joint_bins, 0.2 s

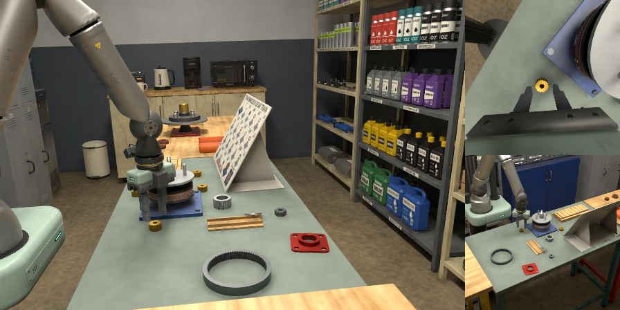R joints -32 20 -6 133 4 27 67, 364 161 865, 0 0 -100, 70 71 0, 42. Torso joints 498. Base. Camera 474 -727 1247, 10 96 -26, 99 -11 -3

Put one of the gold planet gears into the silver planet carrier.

129 137 129 129 130 118 126 97 128 128 128 128
